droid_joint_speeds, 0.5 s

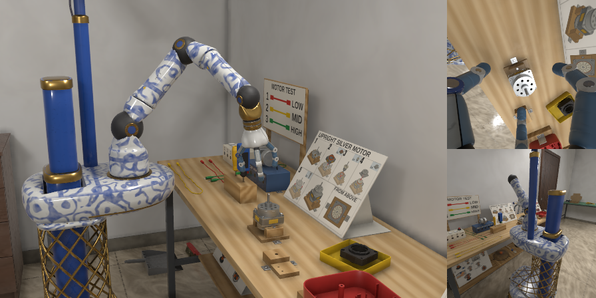R joints -7 36 -62 106 50 59 -26, 447 -267 204, 19 4 -98, 62 -78 9, 108, tips 0 -62 146, 53 31 147, -54 31 147. Torso joints 544. Base. Camera -202 -1609 656, 35 90 -25, 93 -36 0

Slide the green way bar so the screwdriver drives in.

[-0.02, -0.31, 0.19, 0.31, 0.06, -0.22, -0.72, 0.24, 0.000, 0.000, 0.000, 0.000, 0.000, 0.000, 0.000, 0.000, 0.000, 0.000, 0.000, 0.000, 0.000]
